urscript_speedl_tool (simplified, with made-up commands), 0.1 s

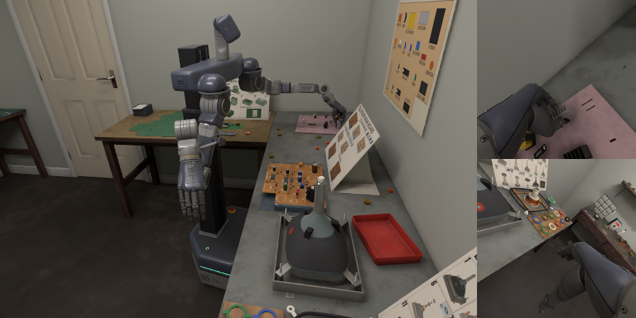R -149 524 717, 0 100 0, 14 0 -99, 96, tips 15 -12 123, 21 106 124, 4 106 125, -13 107 122, -28 104 102. L 598 653 1704, 0 100 0, -96 0 27, 4, tips 15 -34 124, 15 -62 125, 7 -44 65, -10 -41 57, -22 -41 52. Base. Camera 1443, -3 46 89, 100 6 0

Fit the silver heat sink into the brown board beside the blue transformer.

right: speedl(in_tool([0.000, 0.000, 0.000, 0.00, 0.00, 0.00]), a=5)
right: rq_move(0)
right: set_thumb([0.000, 0.000, 0.000])
right: set_index([0.000, 0.000, 0.000])
right: set_middle([0.000, 0.000, 0.000])
right: set_ring([0.000, 0.000, 0.000])
right: set_little([0.000, 0.000, 0.000])
left: speedl(in_tool([0.000, 0.001, -0.010, 0.00, 0.00, 0.00]), a=5)
left: rq_move(255)
left: set_thumb([0.000, 0.000, 0.000])
left: set_index([0.000, 0.000, 0.000])
left: set_middle([0.001, -0.010, -0.007])
left: set_ring([0.000, 0.000, 0.000])
left: set_little([0.000, 0.000, 0.000])
set_base([0.000, 0.000, 0.00])
